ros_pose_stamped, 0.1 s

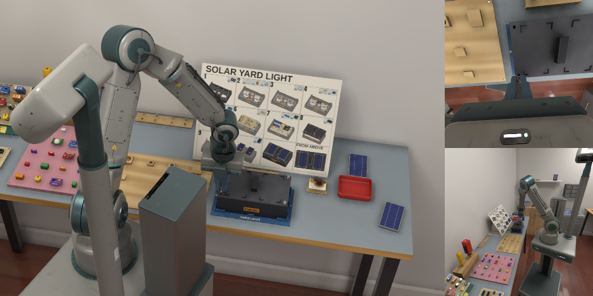R -74 -366 94, 0 0 -100, -95 -31 0, 8. Base. Camera -643 791 1453, 32 -65 -69, -88 -47 3
pose: {position: {x: -0.0742, y: -0.3655, z: 0.0939}, orientation: {x: -0.811, y: 0.586, z: -0.001, w: 0.002}}
gripper: {position: 0.0080}
base: {forward: 0.0000, left: 0.0000, turn_left: 0.000}

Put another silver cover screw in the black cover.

pose: {position: {x: -0.0740, y: -0.3661, z: 0.0923}, orientation: {x: -0.810, y: 0.586, z: -0.001, w: 0.002}}
gripper: {position: 0.0000}
